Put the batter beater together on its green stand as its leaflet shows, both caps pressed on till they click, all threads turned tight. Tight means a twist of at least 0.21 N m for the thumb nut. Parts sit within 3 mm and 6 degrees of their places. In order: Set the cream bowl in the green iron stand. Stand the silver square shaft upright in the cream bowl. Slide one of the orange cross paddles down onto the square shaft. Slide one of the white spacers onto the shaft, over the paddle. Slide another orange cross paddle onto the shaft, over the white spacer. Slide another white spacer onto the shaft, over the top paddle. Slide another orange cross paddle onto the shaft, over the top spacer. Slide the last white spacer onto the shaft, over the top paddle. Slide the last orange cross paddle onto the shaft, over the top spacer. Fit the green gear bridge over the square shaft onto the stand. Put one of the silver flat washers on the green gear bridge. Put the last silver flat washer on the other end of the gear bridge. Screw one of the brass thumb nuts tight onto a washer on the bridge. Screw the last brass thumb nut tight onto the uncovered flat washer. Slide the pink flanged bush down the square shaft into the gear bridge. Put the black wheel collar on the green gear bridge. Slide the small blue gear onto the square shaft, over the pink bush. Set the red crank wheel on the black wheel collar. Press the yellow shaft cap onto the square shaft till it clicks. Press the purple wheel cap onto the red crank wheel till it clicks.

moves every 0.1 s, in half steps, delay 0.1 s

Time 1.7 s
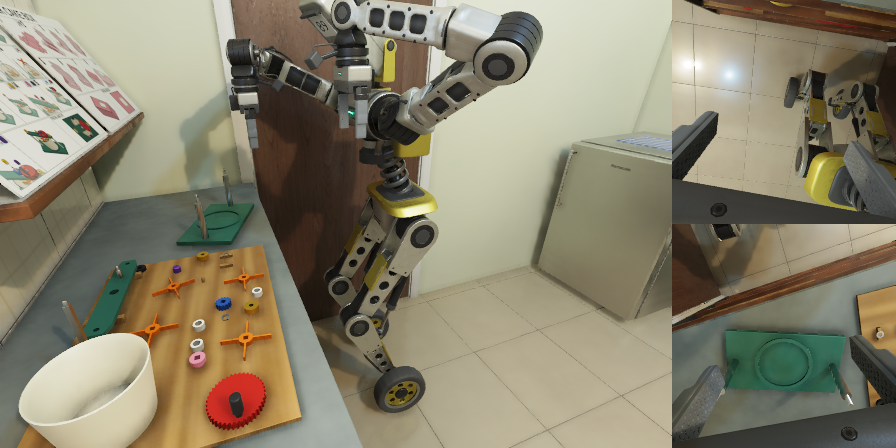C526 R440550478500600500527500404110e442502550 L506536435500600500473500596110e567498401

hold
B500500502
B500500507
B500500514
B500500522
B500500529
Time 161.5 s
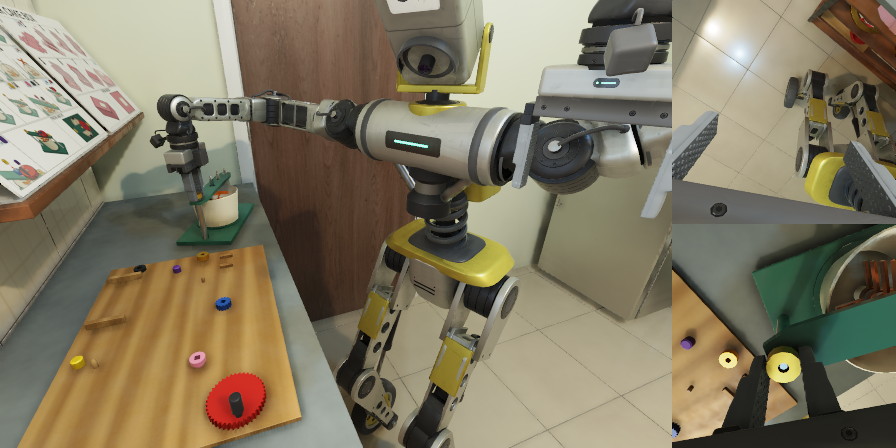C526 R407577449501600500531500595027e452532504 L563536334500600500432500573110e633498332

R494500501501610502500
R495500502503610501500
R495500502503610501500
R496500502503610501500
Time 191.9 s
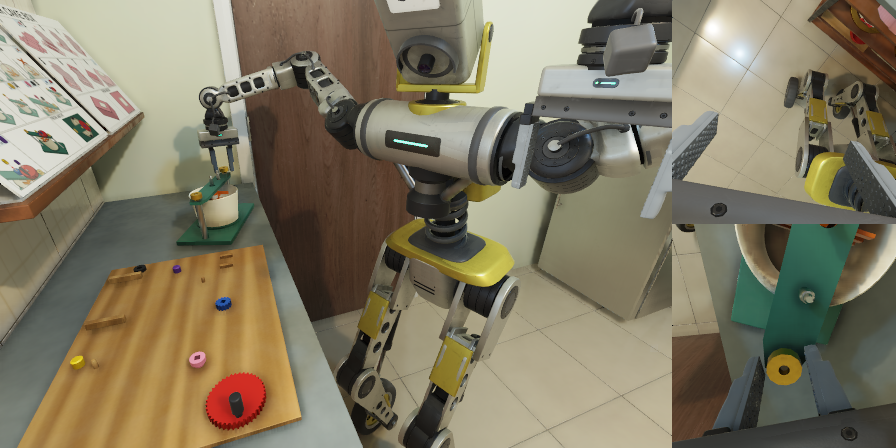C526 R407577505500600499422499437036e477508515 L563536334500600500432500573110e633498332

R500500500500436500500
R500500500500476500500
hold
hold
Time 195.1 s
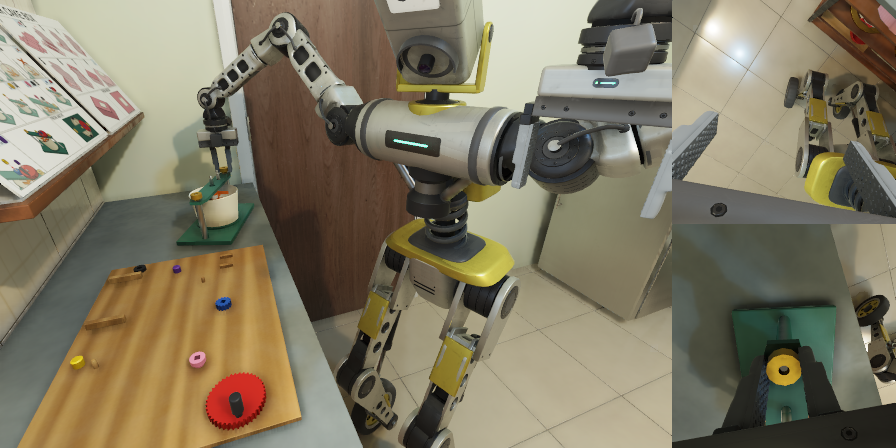C526 R407577505500600499600500497027e467484491 L563536334500600500432500573110e633498332

R500500500499608498500e482490464
R500500500499608498500
R500500500499602498500
R500500500499564498500
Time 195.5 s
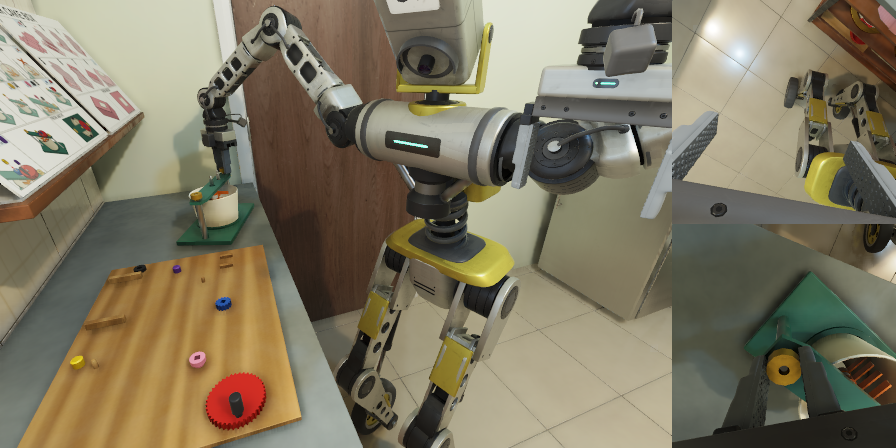C526 R407577505499600499567500426027e463482483 L563536334500600500432500573110e633498333

R500500500499524498510
hold
hold
R500500500500498500500
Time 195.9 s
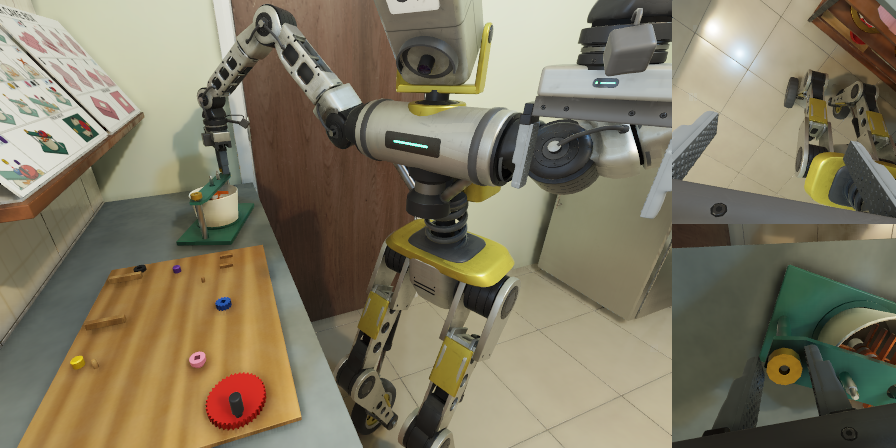C526 R407577505500600499551500414037e462482482 L563536334500600500432500573110e633498333

R500500500500492500500
R502500499500454500500
R502500499500414500500
R500500500500394500500
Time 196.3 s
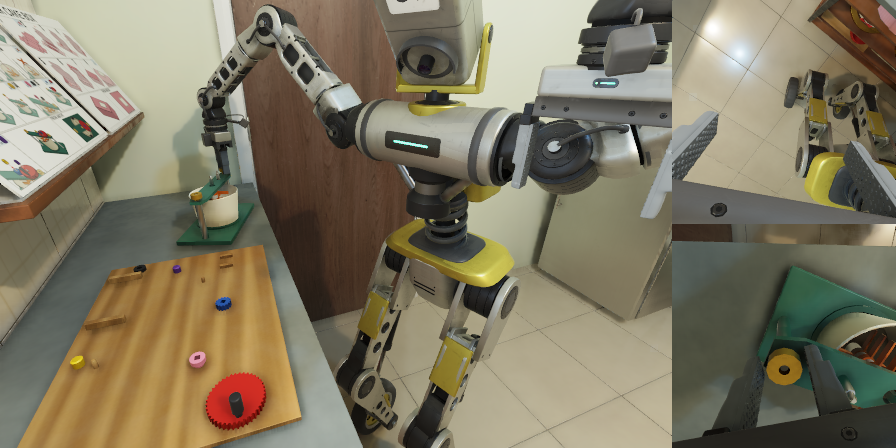C526 R407577505500600499569500428037e464482485 L563536334500600500432500573110e633498332

R500502500501392502500
R500500500501392502500
R500500500500392500500
R498500501500392500500
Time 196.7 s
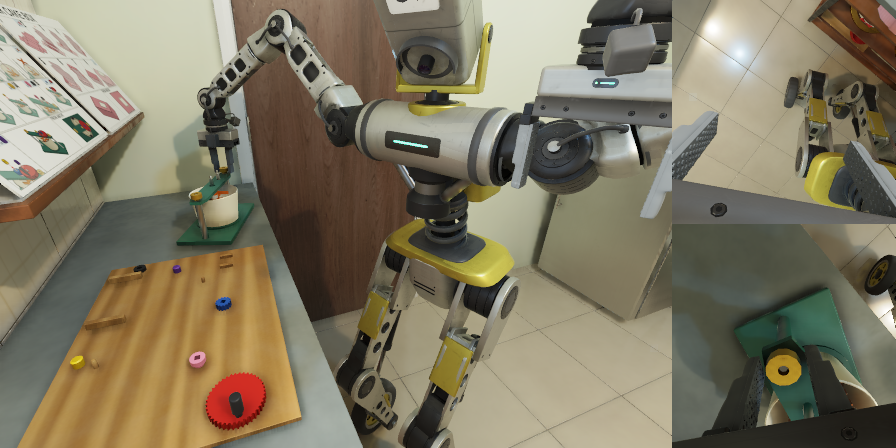C526 R407577505500600499600500500037e468485494 L563536334500600501432500573110e633498332

R500502500500392500500
R500500500501390502500
R500500500501390502500
R500500500500392500500
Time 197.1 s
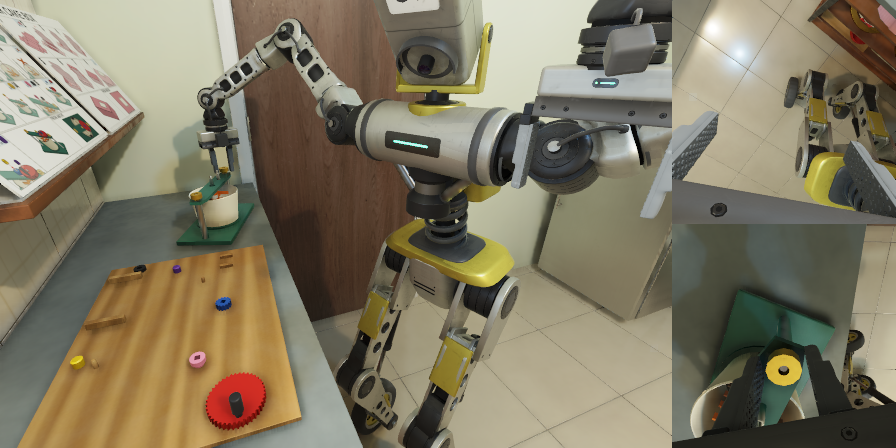C526 R407577505499600500569501572037e472490502 L563536334500600501432500573110e633498332

R500500500500392500500
R500500500500392500500
R500500500500392500500
R500500500501390502500
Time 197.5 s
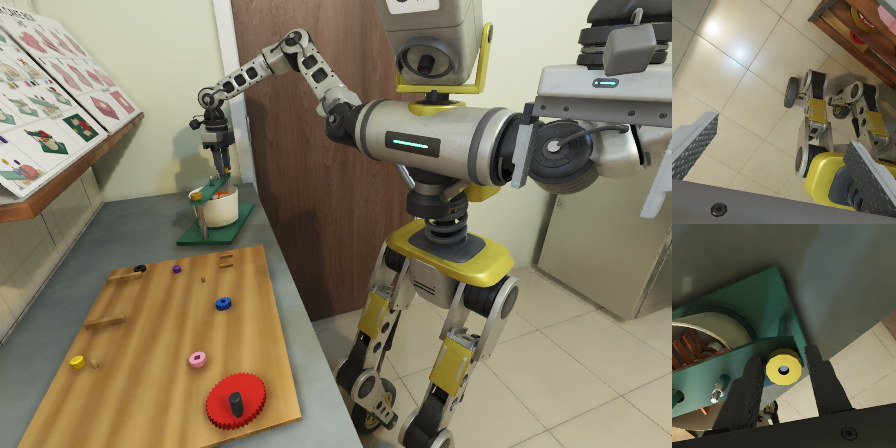C526 R407577505500600499497501600037e474496507 L563536334500600501432500573110e633498332

R500500500501390502500
R500500500500392500500
R500502500500392500500
R500502500500390500500
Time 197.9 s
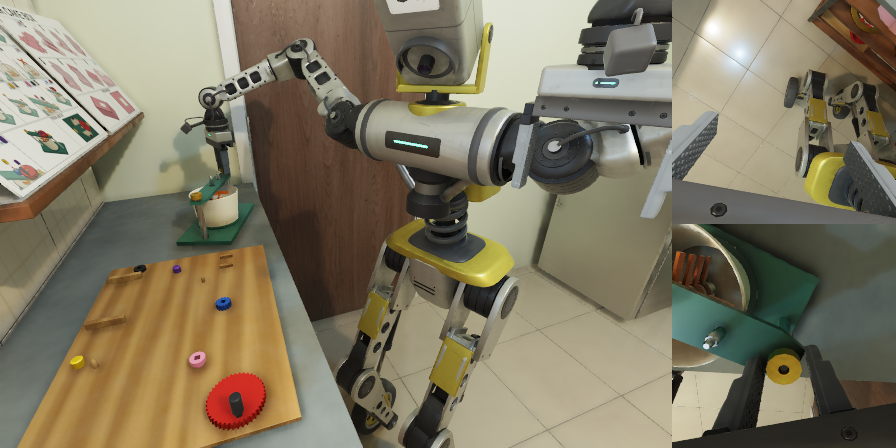C526 R407577505500600499425500567037e476501511 L563536334500600501432500573110e633498332

R502500499500390500500
R500500500500392500500
R500500500501392502500
R500500500501390502500
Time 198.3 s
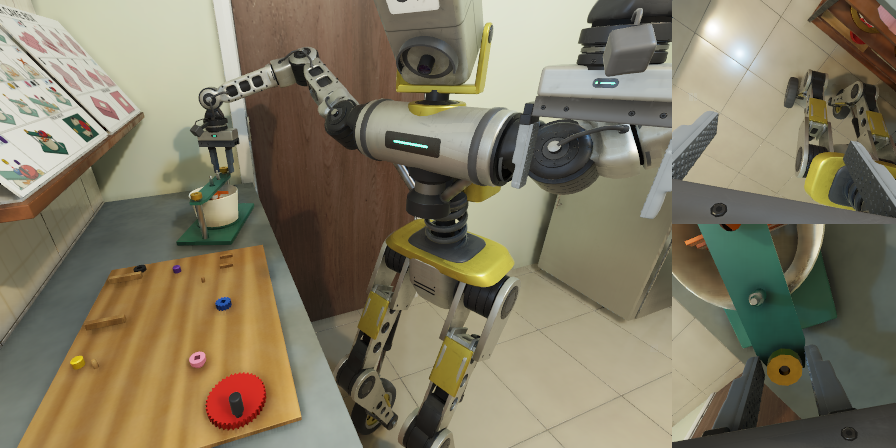C526 R407578505500600499400500493037e477505514 L563536334500600500432500573110e633498332

R500500500500390500500
R500500500500392500500
R500500500500398500500
R500500500500436500500
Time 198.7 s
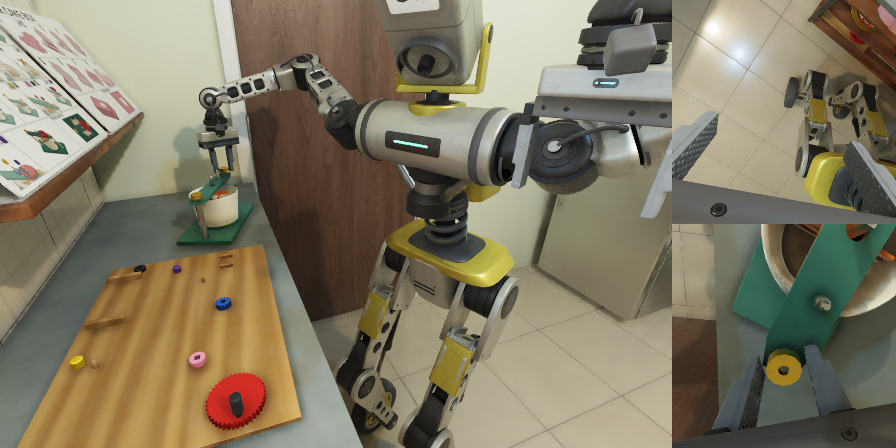C526 R407577505500600499436499423037e477509516 L563536334500600500432500573110e633498332

R500500500500476500500
R500500500
hold
R500500500500500500463
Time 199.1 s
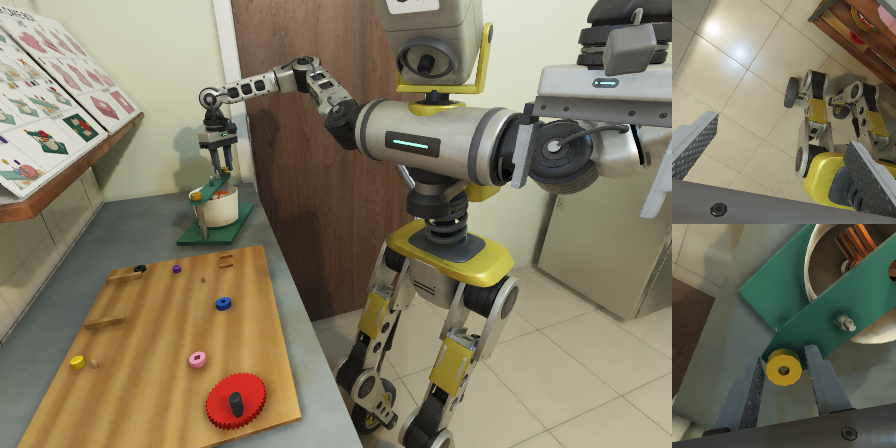C526 R407578505500600499452499412037e477509516 L563536334500600500432500573110e633498332

hold
hold
hold
R500500500500508500500
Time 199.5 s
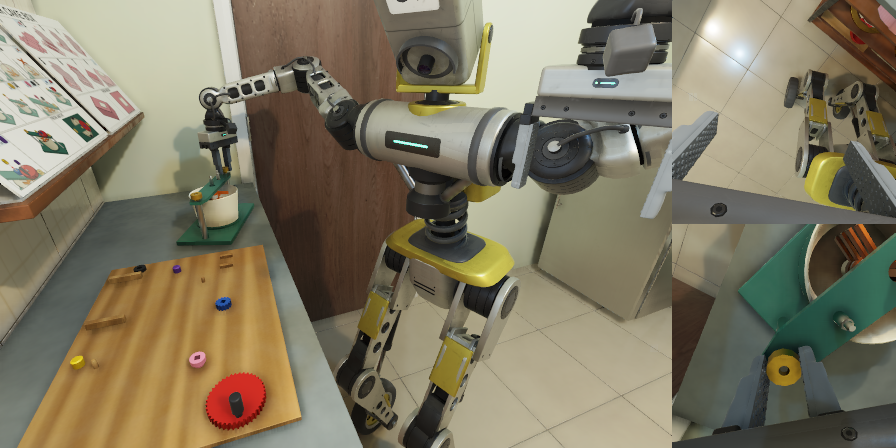C526 R407578505500600499452499412027e477509516 L563536334500600500432500573110e633498332

R500500500500546500500
R500500500500586500500
R500500500500604500500e498488495
R500500500499608498500
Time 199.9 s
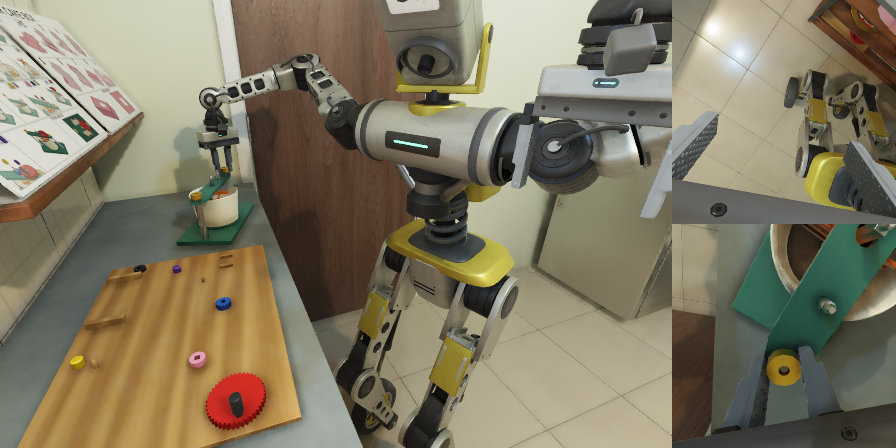C526 R407578505499600499415499447027e477507515 L563536334500600500432500573110e633498332

R500500500499610498500
R500500500499610498500
R500500500501610497500
R500500500501610497500
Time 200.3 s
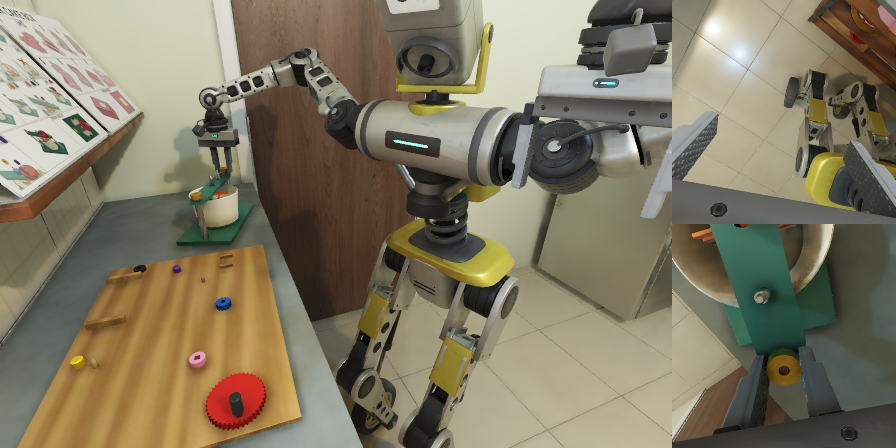C526 R407578505500600499403500525027e476503513 L563536334500600500432500573110e633498332

R500500500499610498500
R500500500500608500500
R500500500499608498500
R500500500499610498500
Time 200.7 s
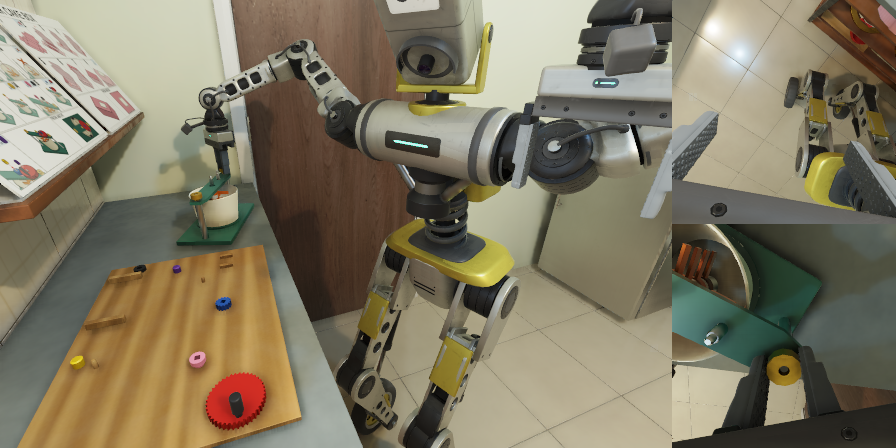C526 R407578505499600499451500587027e475498509 L563536334500600500432500573110e633498332

R500500500499610498500
R500500500499610498500e492480482
R500500500499610498500
R500500500499608498500
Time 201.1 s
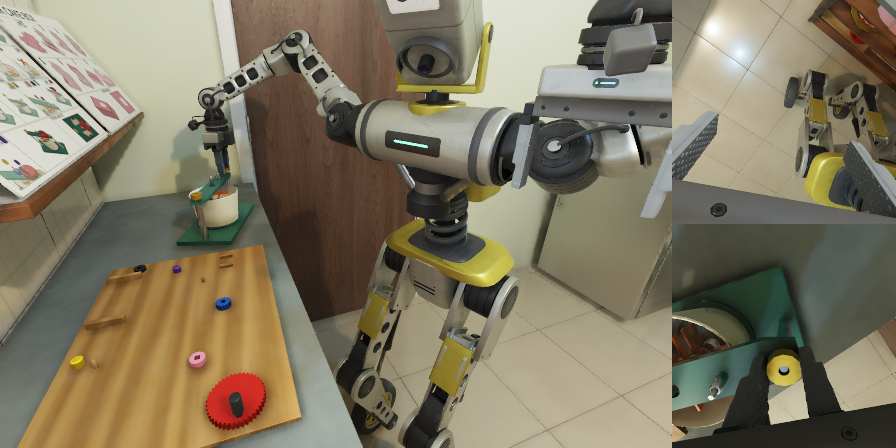C526 R407578505500600500529500596027e473493505 L563536334500600500432500573110e633498332

R500500500499608498500
R500500500500610500500
R500500500500610500500
R500500500500608500500
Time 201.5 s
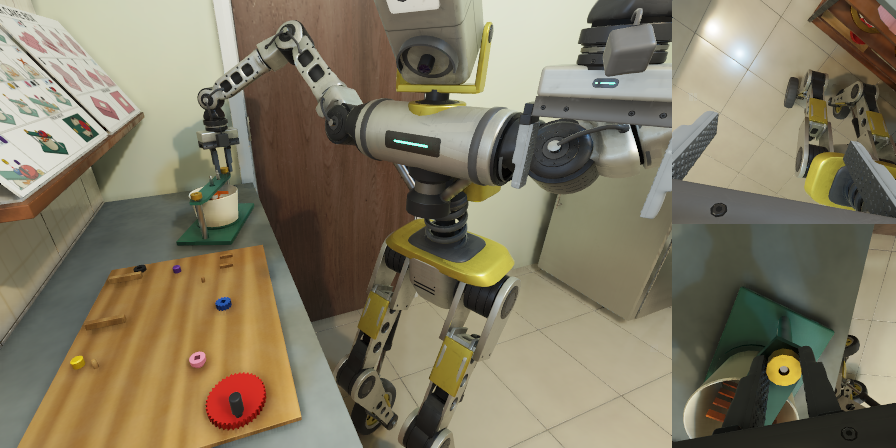C526 R407578505500600500589500545027e470488499 L563536334500600500432500573110e633498332

R500500500500608500500
R500500500499610498500
R500500500499610498500
R500500500499608498500
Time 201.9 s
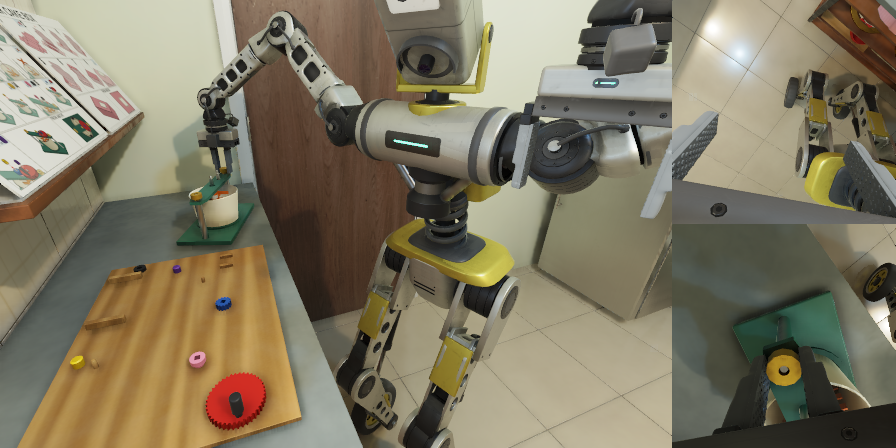C526 R407578505500600499594500467027e466484490 L563536334500600500432500573110e633498332

R500500500499608498500
R500500500499602498500
R500500500499564498500
R500500500499524498510
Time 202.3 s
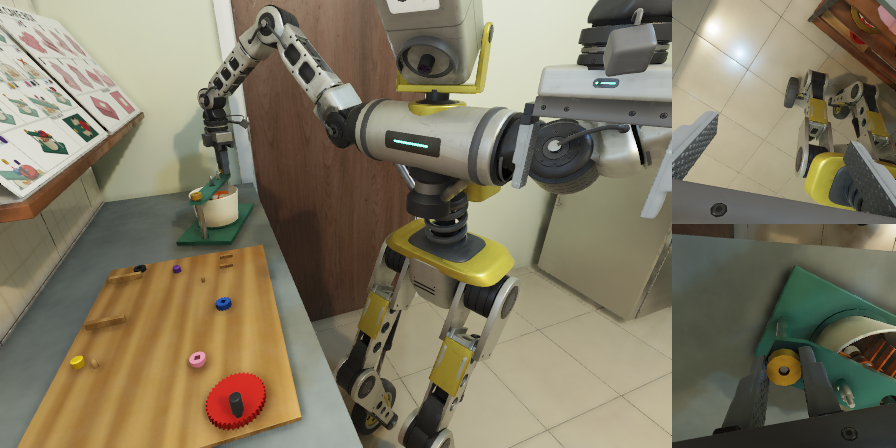C526 R407578505499600499553500415027e462482483 L563536334500600500432500573110e633498332

R500500500500504500509
hold
hold
R500500500499492498500
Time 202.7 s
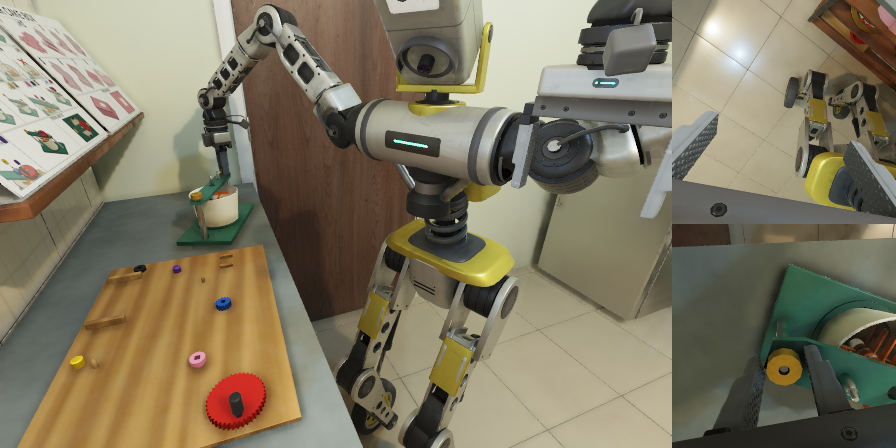C526 R407578505499600499552500414036e462482483 L563536334500600500432500573110e633498332

R500500500500454500500
R500500500500414500500
R502500499500394500500
R500502500500392500500
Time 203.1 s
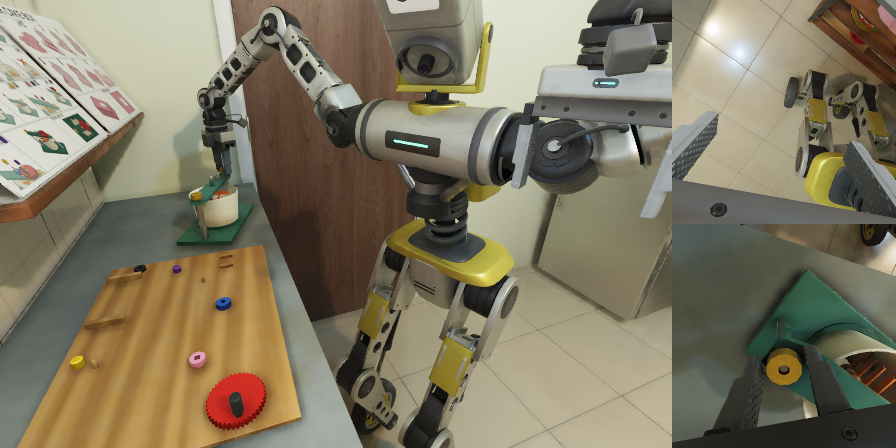C526 R407578505500600499588500452036e465483488 L563536334500600500432500573110e633498332

R500500500501392502500
R500500500501392502500
R500500500500390500500
R500500500500390500500
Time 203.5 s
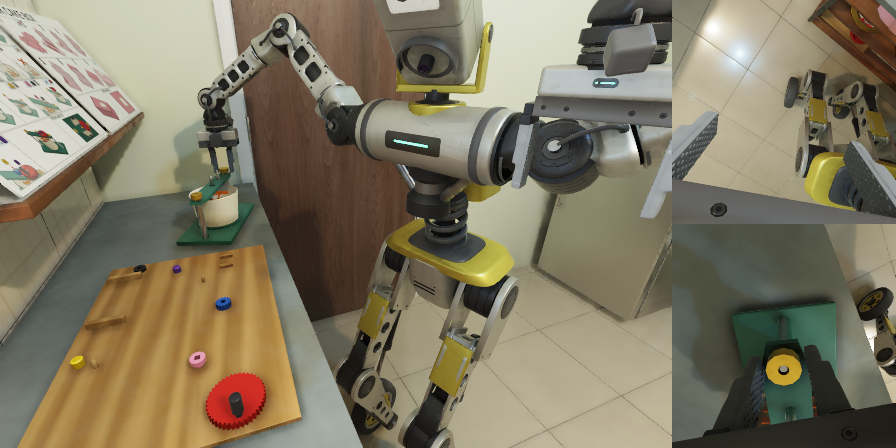C526 R407578505500600499595500530036e469487497 L563536334500600501432500573110e633498332

R500500500501392502500
R500500500501392502500
R500500500500392500500
R500500500500392500500
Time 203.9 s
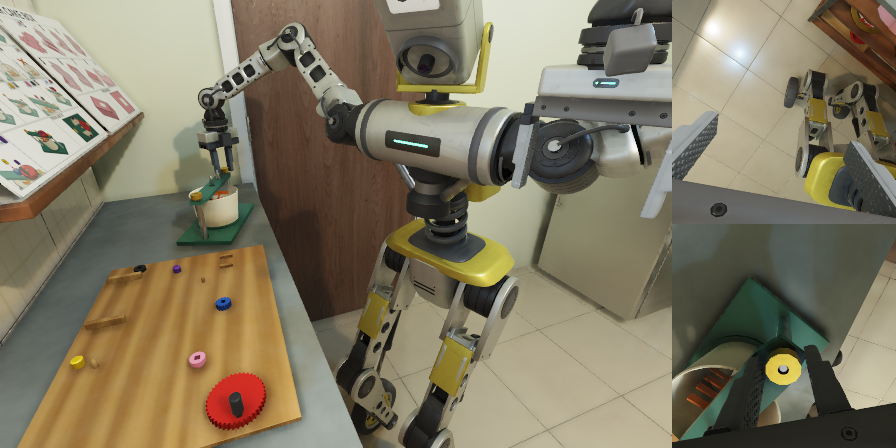C526 R407578505500600499545501589036e472492504 L563536334500600501432500573110e633498332

R500500500501390502500
R500500500501390502500
R500502500500392500500
R500502500500392500500
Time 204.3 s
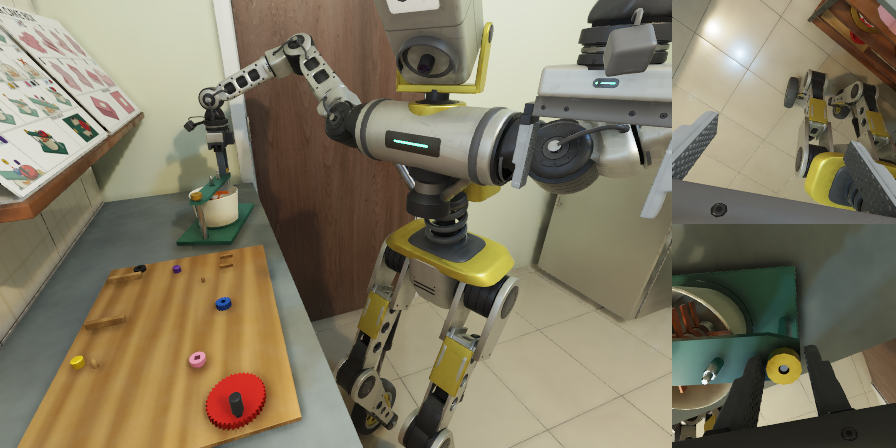C526 R407578505500600499467501594036e475498509 L563536334500600501432500573110e633498332

R500500500500392500500
R500500500500390500500
R500500500501390502500
R500500500501392502500
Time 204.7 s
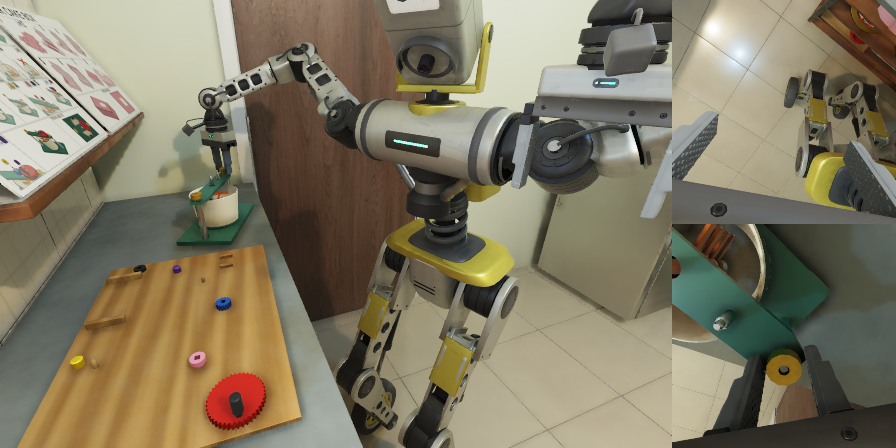C526 R407578505500600499409500541036e476502512 L563536334500600500432500573110e633498332

R500500500500392500500
R500500500500390500500
R500500500500390500500
R500500500500392500500
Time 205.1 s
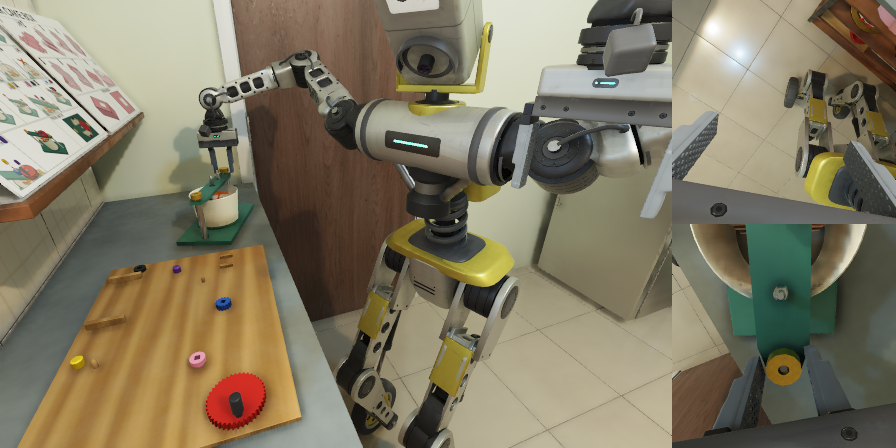C526 R407578505500600499407500463036e477507515 L563536334500600500432500573110e633498332

R500500500500392500500
R500500500501398502500
R500500500501434502500
hold
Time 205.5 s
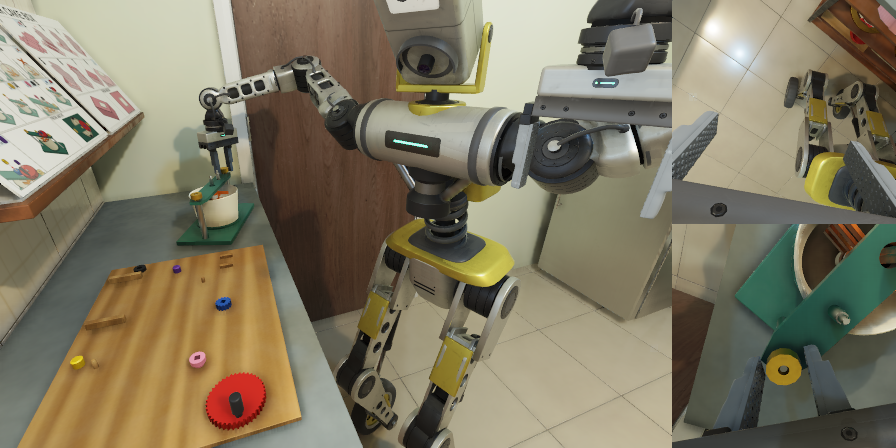C526 R407578505499600499451499413036e477509516 L563536334500600500432500573110e633498332

hold
hold
R500500500500500500464
hold
hold
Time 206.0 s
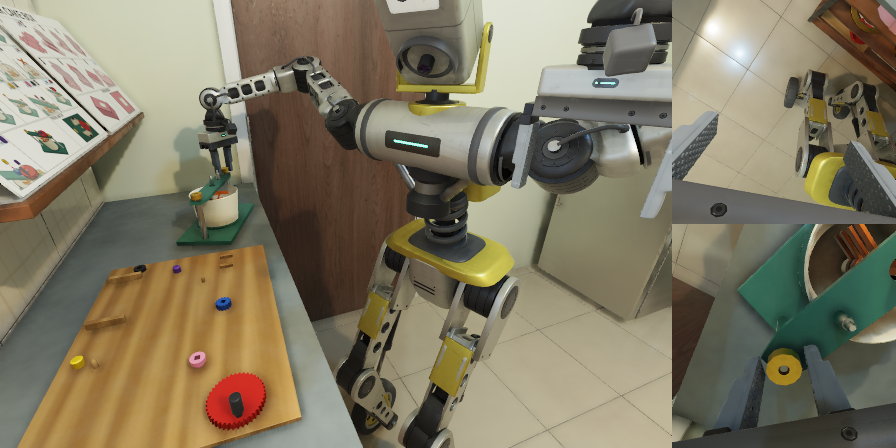C526 R407578505499600500452499412025e477509516 L563536334500600500432500573110e633498332

hold
R500500500500524500500e501504502
R500500500499566498500
R500500500499594498500
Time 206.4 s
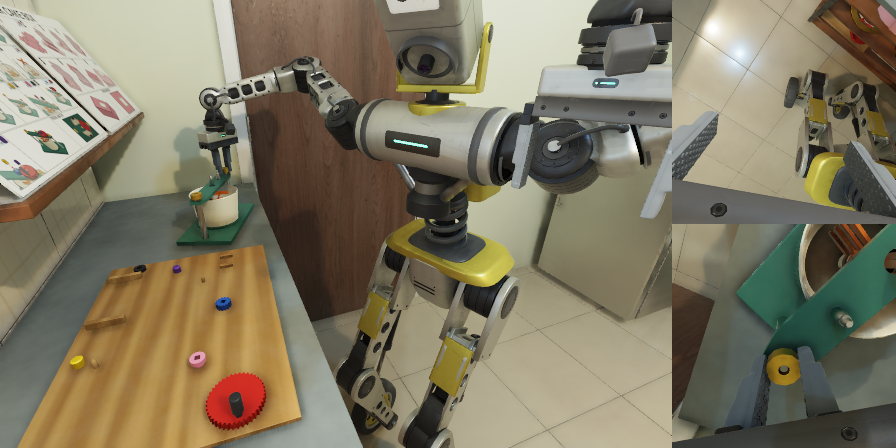C526 R407578505500600500434499425025e477509516 L563536334500600500432500573110e633498332

R500500500499604498500
R500500500500606500500
R500500500500606500500
R500500500499606498500
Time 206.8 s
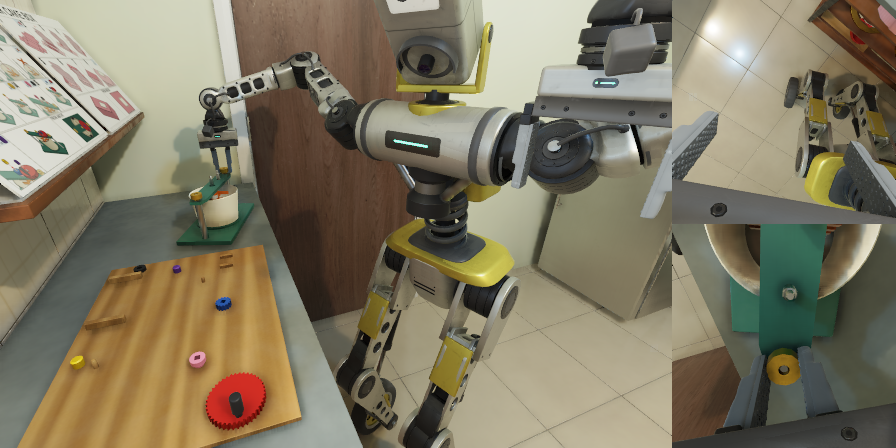C526 R407578505500600500400500492025e477505514 L563536334500600500432500573110e633498332

R500500500499606498500
R500500500499606498500
R500500500499606498500
R500500500499606498500
